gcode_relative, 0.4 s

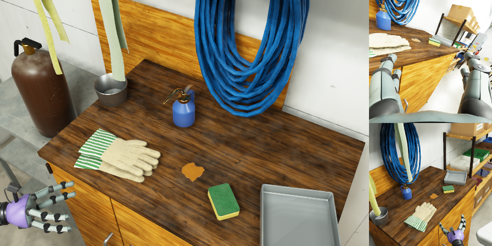R 356 -7 1285, 67 -74 -7, -67 -65 35, 126, tips 18 -74 147, 18 74 147, -18 74 147, -18 -74 147. Camera 100 -536 2119, 59 36 -72, 52 -85 -1

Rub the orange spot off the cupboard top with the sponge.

G91 G1 X0.2 Y0.2 Z36.0
